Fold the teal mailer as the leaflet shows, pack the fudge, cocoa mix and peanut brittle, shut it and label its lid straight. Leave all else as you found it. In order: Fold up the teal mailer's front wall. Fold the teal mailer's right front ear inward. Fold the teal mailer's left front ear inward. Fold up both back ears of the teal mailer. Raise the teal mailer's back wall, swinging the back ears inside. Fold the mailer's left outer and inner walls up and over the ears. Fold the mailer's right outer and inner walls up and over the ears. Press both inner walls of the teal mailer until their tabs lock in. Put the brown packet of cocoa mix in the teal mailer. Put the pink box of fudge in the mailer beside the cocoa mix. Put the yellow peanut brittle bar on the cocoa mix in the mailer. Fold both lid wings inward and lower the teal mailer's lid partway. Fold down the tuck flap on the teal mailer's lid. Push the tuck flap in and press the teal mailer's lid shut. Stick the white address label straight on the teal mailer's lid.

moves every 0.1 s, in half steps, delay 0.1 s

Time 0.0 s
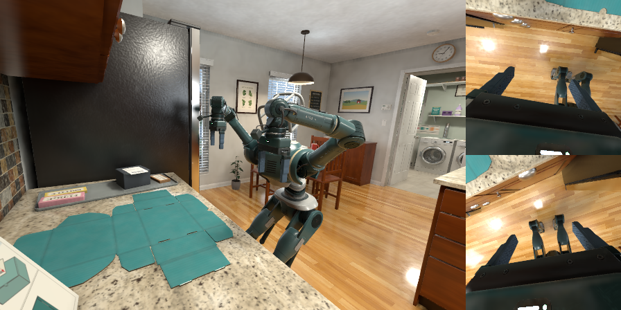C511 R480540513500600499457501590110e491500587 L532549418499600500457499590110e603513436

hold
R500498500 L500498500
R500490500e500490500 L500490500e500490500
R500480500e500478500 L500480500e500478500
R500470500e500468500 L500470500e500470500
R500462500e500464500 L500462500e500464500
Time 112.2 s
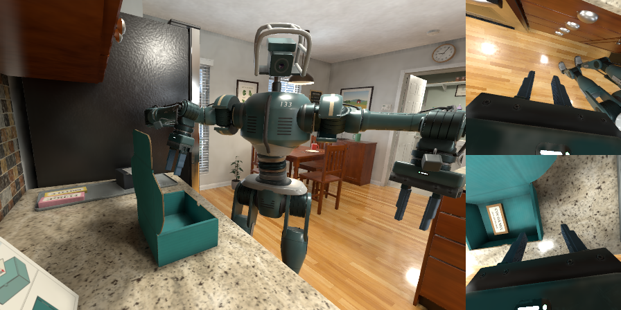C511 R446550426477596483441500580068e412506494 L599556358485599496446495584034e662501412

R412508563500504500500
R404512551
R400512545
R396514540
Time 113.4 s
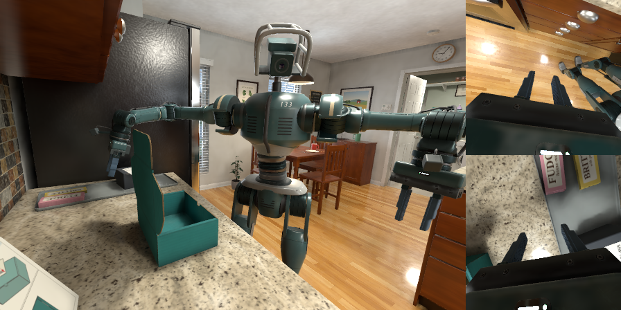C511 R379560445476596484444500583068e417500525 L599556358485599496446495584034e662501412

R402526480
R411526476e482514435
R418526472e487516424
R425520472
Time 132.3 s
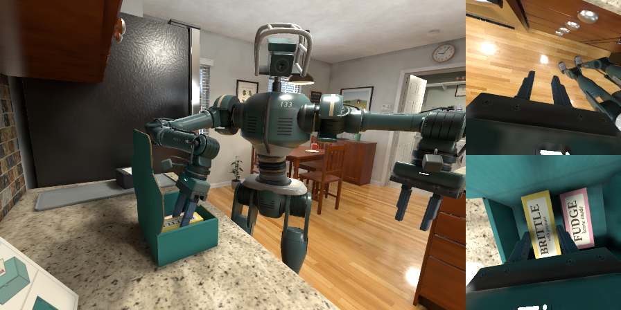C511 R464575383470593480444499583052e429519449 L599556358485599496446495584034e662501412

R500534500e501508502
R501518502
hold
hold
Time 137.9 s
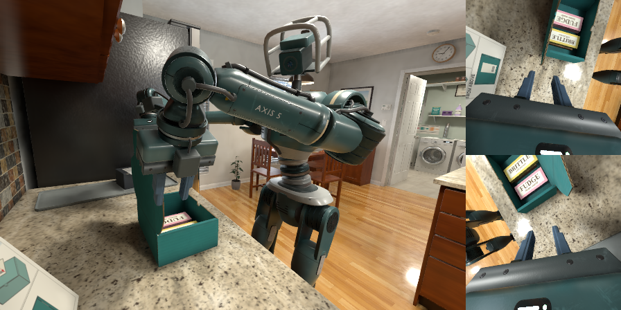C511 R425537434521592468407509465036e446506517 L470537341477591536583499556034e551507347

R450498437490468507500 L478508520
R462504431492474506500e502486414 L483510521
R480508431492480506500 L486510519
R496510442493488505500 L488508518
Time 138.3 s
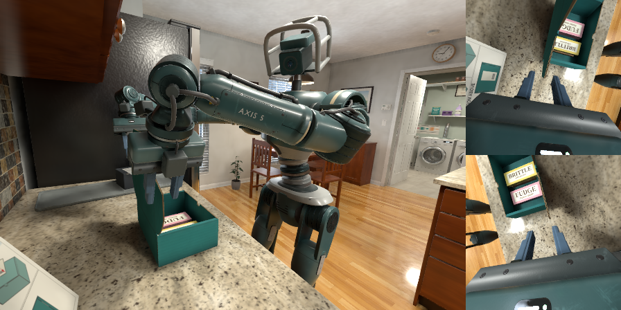C511 R418537420525591466416503446036e446504499 L466539346476591535583499556034e548508349

R512514453 L488508518
R521518459 L488508521
R522518465 L488508518
R515510480 L492506510
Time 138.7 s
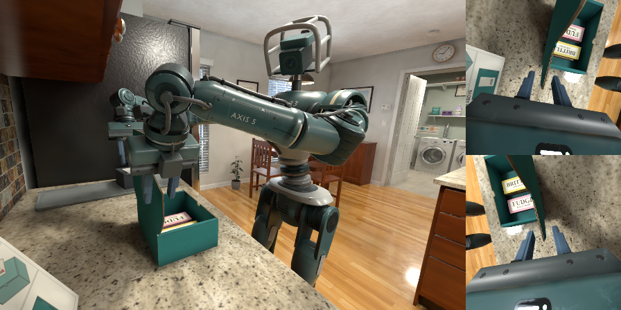C511 R421541412525591466417502444036e448505493 L463541349477591535583499556034e547509349

R507502493
R502500499
hold
hold
hold
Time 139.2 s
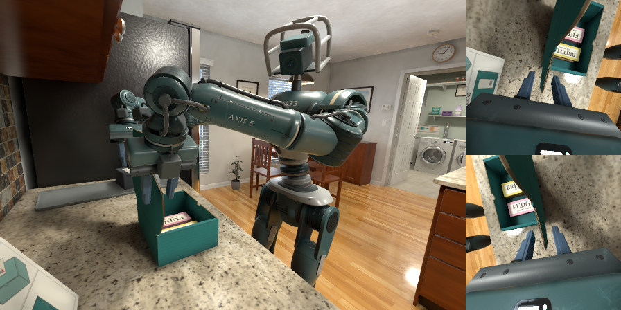C511 R422541410525591466417501444036e448506492 L463541350476590535583499557034e546509350

R500500500498500501464 L501498504500500500466
R501498502 L500498507498500501500
hold
R503500501500502500500 L501500502500498500500
R506500501500512500500 L504500502500488500500
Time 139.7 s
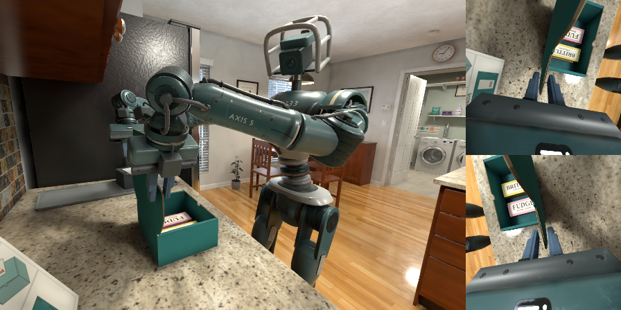C511 R422541410524591465417501444009e448506493 L463541351476591535582500557008e547510350

R508500504500524500500 L506500505500476500500
R512500506500538500500e493502543 L508500509500462500500e537508480
R517500508500548500500 L511500512500450500500
R521500505500554500500 L510500515500444500500
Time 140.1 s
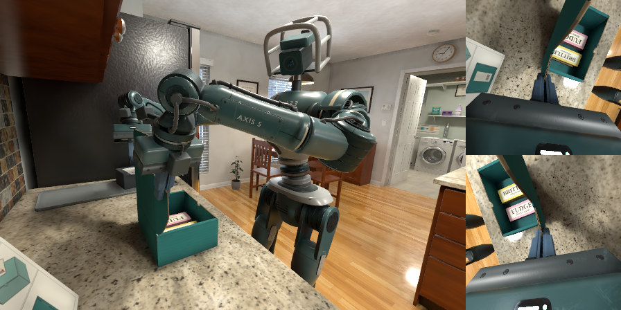C511 R424541411517591461408500460002e447507499 L464541352470591530571500570002e552511347

R521500502500558500500 L509500516500442500500
R520500501502560499500 L508500519500440500500
R520500498502558499500 L506500520499440498500
R521500495502558499500 L504500519501442497500
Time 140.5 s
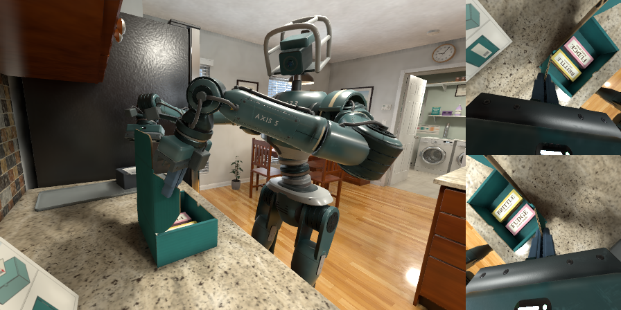C511 R428541412496591458400500509002e446507508 L466541356459590512529500596002e561514343

R521500495502558499500e499486488 L502500520500442500500
R522500492500558500500 L500502522498442501500
R522500492498558501500 L500502522498442501500
R522502490497556502500 L499502523498444504500
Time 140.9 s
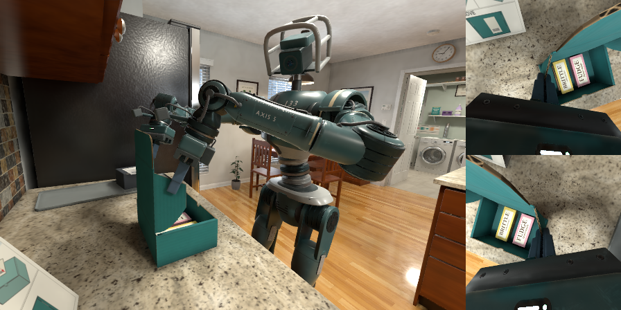C511 R433541411477590463414500552002e446505505 L467541361457590493484500599002e559514344

R520502491493552505500 L499504523496448508500e475498510
R522504492491546508500 L501506523494452512500
R523506494488542511500e503502476 L503508522493458515500
R522508497486532512500e503506483 L506510520492468517500
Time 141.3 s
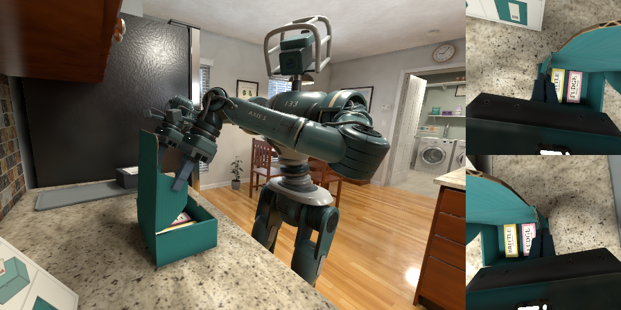C511 R437542409461587470437499578002e446506500 L467542365457587475450500587002e556514346

R520508501487522513500e502508492 L508510519491478518500
R513506501491512508500 L505508511492488510500
hold
hold
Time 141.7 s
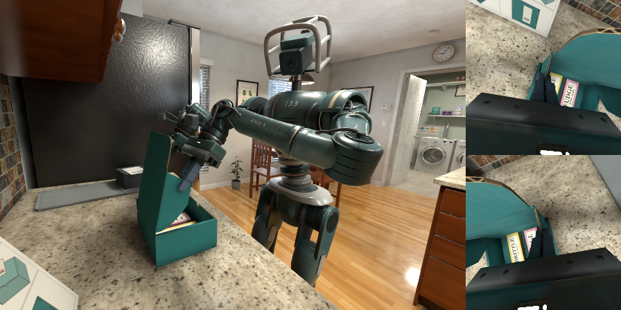C511 R441544410447580471454502589002e447507498 L469543368453580463435497576002e555517347

R509508503492498510500 L507510507490502510500
R518516509484498523500 L516520513481502522500
R523522513482498530500 L521526517476502529500
R525526515480498531500 L522530514476504529500
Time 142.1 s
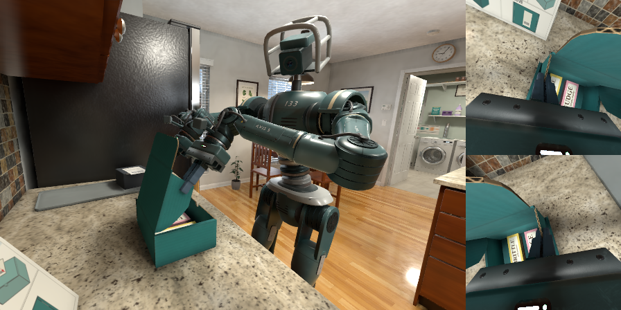C511 R443546411438570464453503588002e447512500 L471546370443570456435495576002e560522346

R523530513481494532500e503530512 L521534512474506530500
R521530512482492534500e506530508 L520536511473506528500
R517526510486492529500e506530508 L516534509474506523500
R513524508488492525500e506526505 L512530506476506519500
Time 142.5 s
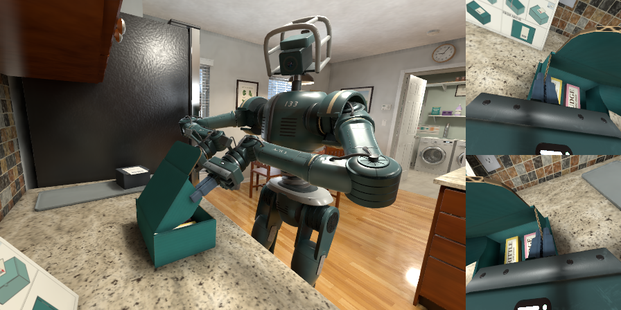C511 R447552414425548455450504587002e448517502 L475551372429548449439493579002e566528345

R511520505492492520500 L509526503480506514500
R509514503496494515500 L507520503484504509500
R507506500498494508500 L504514502489502502500
hold
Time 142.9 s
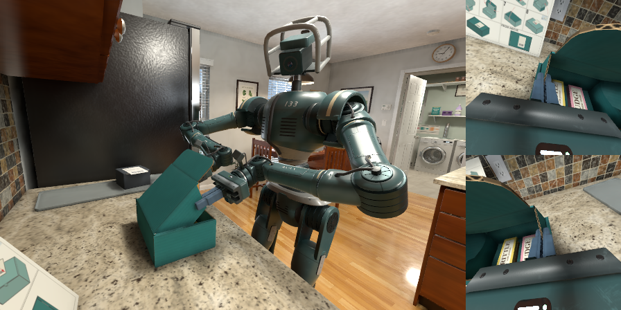C511 R448557416420530449446501584002e449522503 L478556373421530447443496582002e571533346

hold
L499506498498500497534
hold
R503500498 L499504498
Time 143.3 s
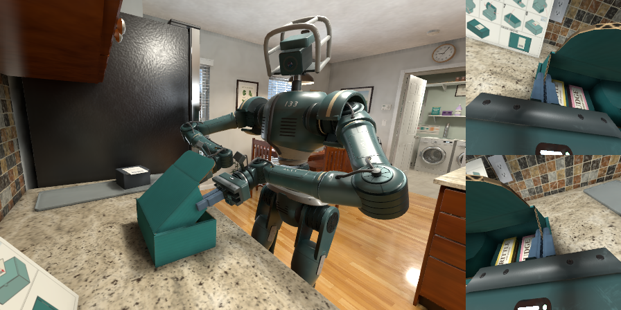C511 R448557416420530448446500584002e449522504 L478556374421530447444497583006e571533346

hold
R500500500500500500500
hold
L503498501
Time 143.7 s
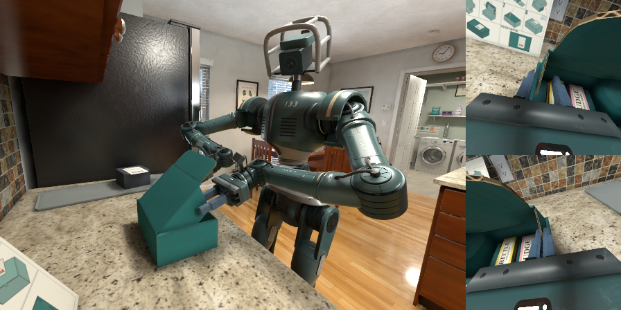C511 R449557416421531448445500583002e449522504 L478557374421530447443498582036e571533346

L519492514
L537486526e503500501
L542484529e503500501
L539486522502500499500e509500499
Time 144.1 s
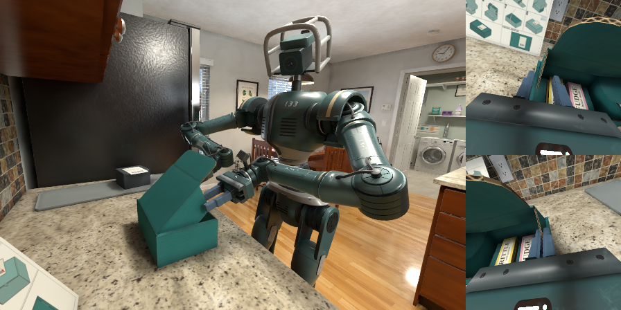C511 R449557416420531448445500583002e449522503 L483555377421530446443498582036e571533346

L532494500519502489500e530482487
L524500479539506478500e554458473
L520498472549508476500e567446471
L519496475552508477500e570440474
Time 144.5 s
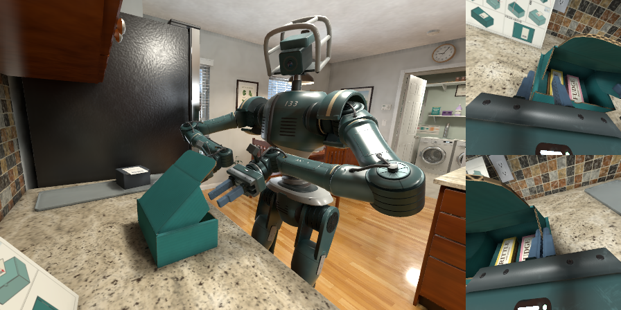C511 R449557416420531448445500583002e449522503 L489554377423544454445491583036e578529343

L516494477552510477500
L512494479555510477500
L510490483557510478500
L509488484559510479500
